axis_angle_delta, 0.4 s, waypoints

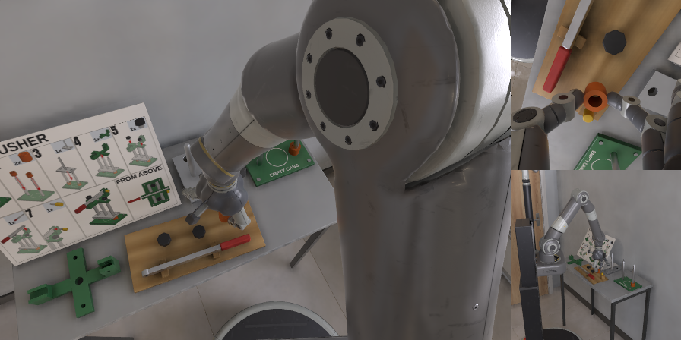R 451 190 80, 0 0 -100, 71 71 0, 29, tips 0 -28 176, 30 111 168, 0 24 178, -30 113 167. Base. Camera 169 170 804, 49 -8 -87, -4 -100 7

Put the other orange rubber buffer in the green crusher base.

position: 1.0 -2.0 5.7; gripper: 1.4; thumb: 0.0 0.3 0.0; index: 0.0 0.6 -0.5; middle: 0.0 -0.5 -0.1; ring: 0.0 0.4 -0.3
base: 0.0 0.0 0.0
